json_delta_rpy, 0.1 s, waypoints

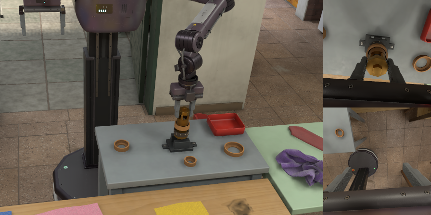R 448 -283 439, 0 0 -100, 0 -100 0, 110. L 558 193 150, 0 0 -100, -2 100 0, 42. Base. Camera 1930 -336 1094, -80 26 -53, 26 96 8

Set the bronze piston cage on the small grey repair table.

{"right": {"position": {"x": -0.2, "y": -0.5, "z": 0.0}}, "left": {"position": {"x": -3.2, "y": 3.0, "z": 23.6}, "rotation": {"roll": -0.1, "pitch": 0.0, "yaw": -0.5}, "grip": 0.29}, "base": {"forward": 0.0, "left": 0.1, "turn_left": 0.0}}
